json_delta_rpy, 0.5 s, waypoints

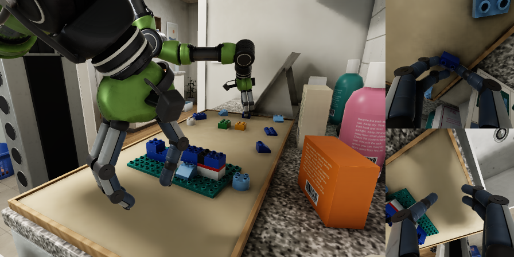R 616 -279 95, 1 0 -100, -36 -93 0, 43, tips 0 -31 145, 12 29 147, -12 30 146. L 551 425 34, 19 0 -98, -45 89 -9, 15, tips 0 17 143, 12 -25 146, -12 -6 141. Base. Camera 793 -477 251, -46 84 -30, 88 48 0

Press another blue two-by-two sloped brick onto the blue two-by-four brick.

{"right": {"position": {"x": 0.3, "y": 0.0, "z": -0.1}, "grip": 0.35, "thumb": {"thumb_x": 0.0, "thumb_y": -0.2, "thumb_z": 0.0}, "index": {"index_x": 0.0, "index_y": 0.4, "index_z": 0.1}, "middle": {"middle_x": 0.0, "middle_y": -0.1, "middle_z": -0.1}}, "left": {"position": {"x": 0.4, "y": -29.1, "z": 38.7}, "rotation": {"roll": -0.1, "pitch": -4.1, "yaw": 4.9}, "grip": 0.00, "thumb": {"thumb_x": 0.0, "thumb_y": -11.0, "thumb_z": -3.8}, "index": {"index_x": 0.0, "index_y": 20.0, "index_z": -6.4}, "middle": {"middle_x": 0.0, "middle_y": -1.1, "middle_z": 0.9}}, "base": {"forward": 0.0, "left": -0.1, "turn_left": 0.0}}
